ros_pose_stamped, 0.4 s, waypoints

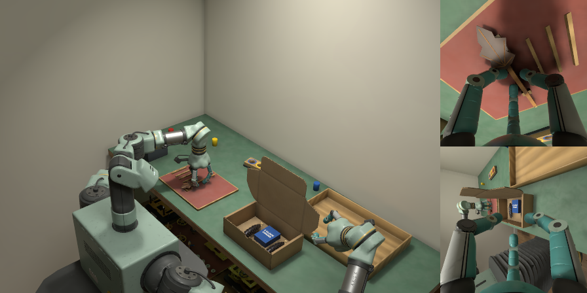R 547 -278 1041, 35 74 -58, -47 -39 -79, 44, tips 0 -31 147, 26 15 147, -26 15 147. L 587 402 826, 0 0 -100, 1 100 0, 26, tips 0 21 146, 18 -10 147, -18 -11 147. Base. Camera -423 -902 2016, 56 65 -52, 77 -64 2
right_pose: {position: {x: 0.5475, y: -0.2783, z: 1.0413}, orientation: {x: -0.833, y: 0.307, z: -0.041, w: 0.458}}
right_gripper: {position: 0.0443}
right_thumb: {thumb_x: 0.0000, thumb_y: -0.0306, thumb_z: 0.1470}
right_index: {index_x: 0.0259, index_y: 0.0152, index_z: 0.1469}
right_middle: {middle_x: -0.0257, middle_y: 0.0151, middle_z: 0.1468}
left_pose: {position: {x: 0.5873, y: 0.4023, z: 0.8258}, orientation: {x: -0.007, y: -1.000, z: 0.001, w: 0.001}}
left_gripper: {position: 0.0260}
left_thumb: {thumb_x: 0.0000, thumb_y: 0.0212, thumb_z: 0.1465}
left_index: {index_x: 0.0180, index_y: -0.0105, index_z: 0.1468}
left_middle: {middle_x: -0.0181, middle_y: -0.0106, middle_z: 0.1467}
base: {forward: 0.0000, left: 0.0000, turn_left: 0.000}

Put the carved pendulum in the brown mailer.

right_pose: {position: {x: 0.5476, y: -0.2783, z: 1.0412}, orientation: {x: -0.833, y: 0.307, z: -0.041, w: 0.458}}
right_gripper: {position: 0.0446}
right_index: {index_x: 0.0261, index_y: 0.0154, index_z: 0.1470}
right_middle: {middle_x: -0.0259, middle_y: 0.0153, middle_z: 0.1469}
left_pose: {position: {x: 0.5876, y: 0.4021, z: 0.8252}, orientation: {x: -0.006, y: -1.000, z: 0.001, w: 0.001}}
left_gripper: {position: 0.0125}
left_thumb: {thumb_x: 0.0000, thumb_y: 0.0142, thumb_z: 0.1465}
left_index: {index_x: 0.0114, index_y: -0.0066, index_z: 0.1470}
left_middle: {middle_x: -0.0116, middle_y: -0.0067, middle_z: 0.1468}
base: {forward: -0.0001, left: 0.0001, turn_left: 0.000}
